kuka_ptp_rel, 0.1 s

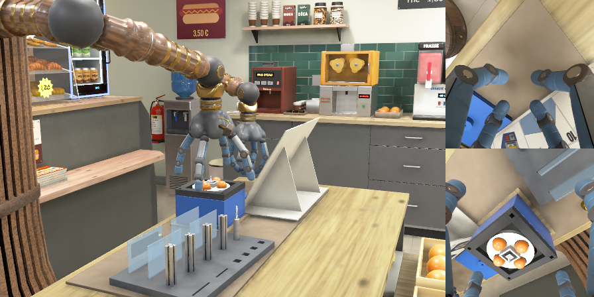R joints 40 86 -106 103 84 -70 -105, 669 -132 180, 1 10 -100, -98 20 0, 195, tips 0 -109 179, 110 0 179, 0 109 179, -110 0 179. L joints 51 77 -106 86 77 -74 -66, 721 331 87, 0 0 -100, 27 96 0, 54, tips 0 36 179, 37 0 179, 0 -37 179, -36 0 179. Torso joints 514. Base. Camera 890 -1460 493, -14 97 -18, 99 14 -1

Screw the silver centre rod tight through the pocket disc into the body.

R: PTP_REL {A1 -0.03, A2 -0.07, A3 -0.03, A4 -0.15, A5 -0.02, A6 0.03, A7 -0.11}
R: GRIP(194.5)
R: SET_thumb({thumb_x 0.0, thumb_y 7.0, thumb_z 0.1})
R: SET_index({index_x -3.5, index_y 0.0, index_z -0.2})
R: SET_middle({middle_x 0.0, middle_y -2.7, middle_z 0.3})
R: SET_ring({ring_x 3.5, ring_y 0.0, ring_z -0.2})
L: GRIP(53.8)
